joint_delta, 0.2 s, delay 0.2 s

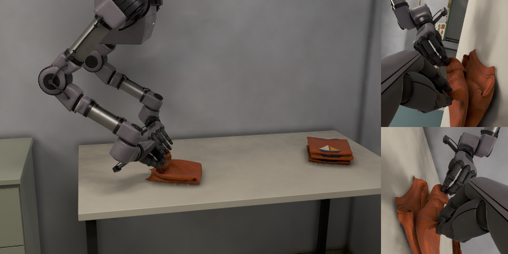R joints -49 2 108 86 -56 -158, 115 -77 71, 64 33 -69, -14 94 32, 0, tips 15 42 125, 21 54 126, 5 53 127, -11 47 122, -28 48 109. L joints -47 2 108 84 -59 -156, 121 74 72, 62 -37 -69, 19 93 -33, 0, tips 14 -45 124, 21 -59 127, 5 -60 125, -11 -51 122, -29 -52 109. Torso joints 648. Base. Camera 343 -1796 730, -6 96 -28, 100 7 1

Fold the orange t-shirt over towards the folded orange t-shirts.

R501490470509520457500t505532484i499480491m500489494r499501500l500501500 L499489469508527452500t505470484i498522491m500509496r500499500l500499500 B500500500
